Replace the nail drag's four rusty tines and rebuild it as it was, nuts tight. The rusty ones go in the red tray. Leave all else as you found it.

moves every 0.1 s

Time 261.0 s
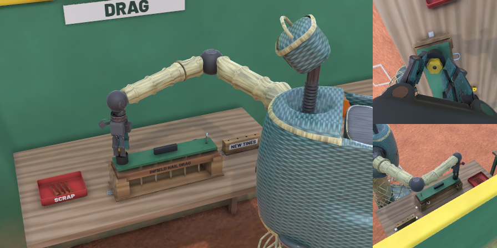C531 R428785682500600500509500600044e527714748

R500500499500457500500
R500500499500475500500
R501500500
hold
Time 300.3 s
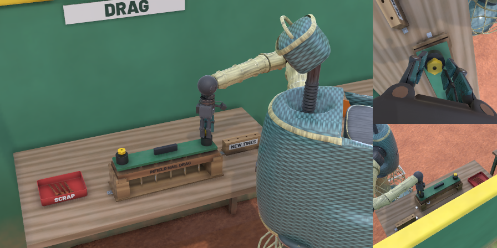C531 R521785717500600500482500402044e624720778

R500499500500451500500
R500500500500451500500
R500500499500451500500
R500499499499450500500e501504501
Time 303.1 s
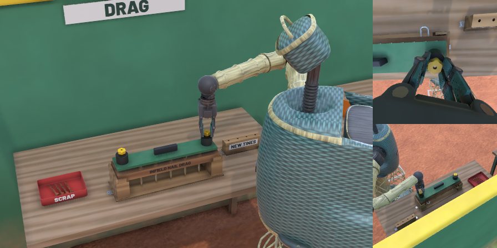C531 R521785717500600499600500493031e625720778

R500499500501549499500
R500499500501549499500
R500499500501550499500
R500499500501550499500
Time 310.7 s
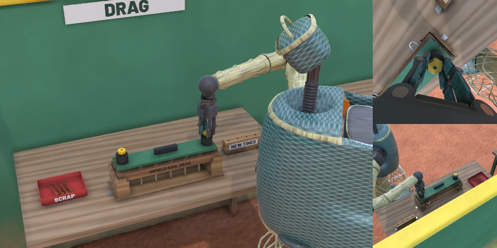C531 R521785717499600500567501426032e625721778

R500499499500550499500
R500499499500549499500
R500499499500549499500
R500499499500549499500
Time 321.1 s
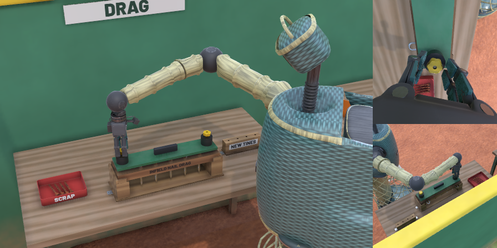C531 R428785681500600500504500400041e526711748

R500500500500500500460
R500499500500500500468
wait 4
R501499501
hold
hold
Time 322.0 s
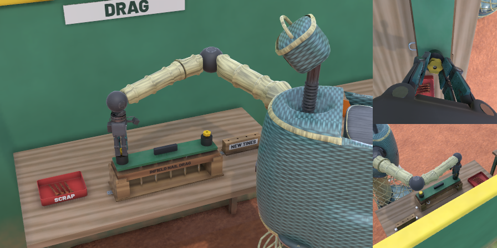C531 R428785681500600500505500400031e526711748

R501499501501520500500
R501499501501540500500e501496500
R501499501501547500500
R501499501501549499500e499498499
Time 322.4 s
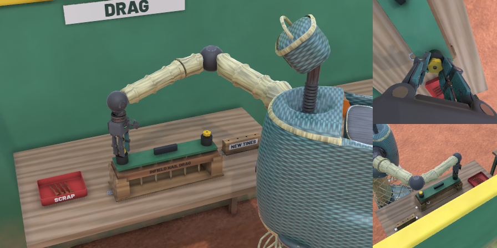C531 R428785681500600500451499413031e527710748

R501499501501549499500
R501499501501545499500e500494499
R501499501501529499500
R501499501501512499500
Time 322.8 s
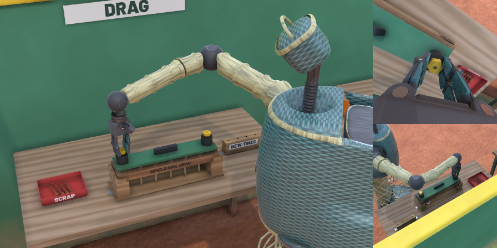C531 R428785681499600500415499447031e527709747

hold
hold
R501499501501502499517
hold
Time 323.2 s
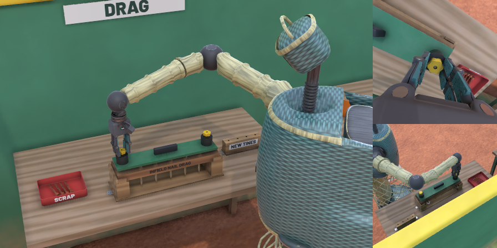C531 R428785682500600500414500448043e527709747

hold
R500499499500501500500
hold
hold
hold
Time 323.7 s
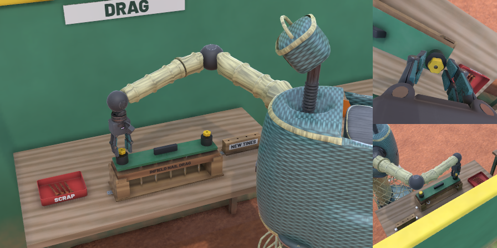C531 R428785682500600500414500449048e527708747

hold
hold
R500500499
hold
R499501499
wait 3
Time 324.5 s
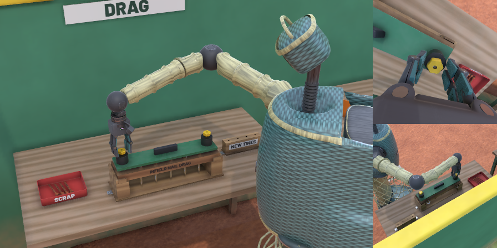C531 R428786682500600500414500449048e526708747

R501492499
R500482499e501495500
R500467500e503487500
R501456500e503482499
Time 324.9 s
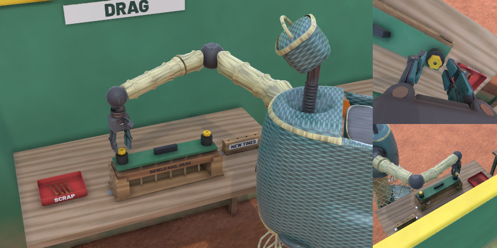C531 R428778682500600500414500449048e527705747

R501450499e503479498
R500452499e503479497
R499464500e502484497
R500478500e501490498
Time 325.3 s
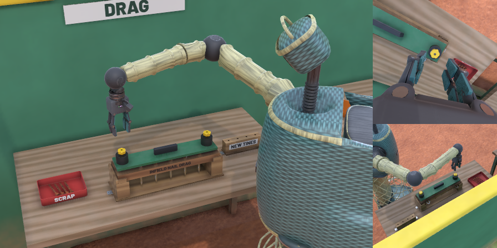C531 R428758682500600500414500449048e529697746

R500490500e500495499
hold
hold
hold
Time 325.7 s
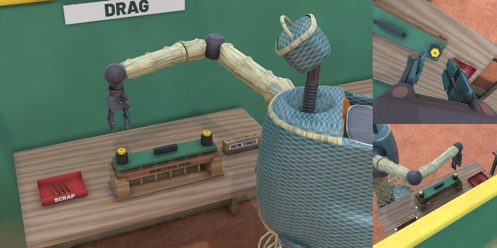C531 R428755682500600500414500449048e529695746

hold
hold
hold
hold
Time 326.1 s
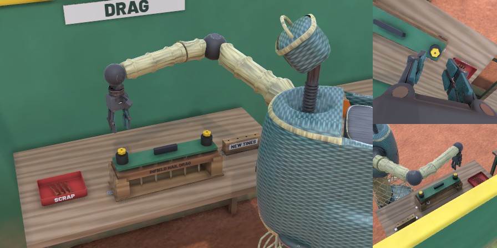C531 R428755682500600500414500449048e529695746

hold
hold
hold
hold
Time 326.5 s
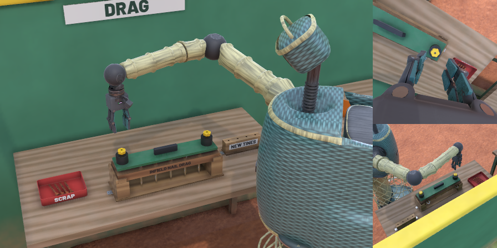C531 R428755682500600500414500449048e529696746

done
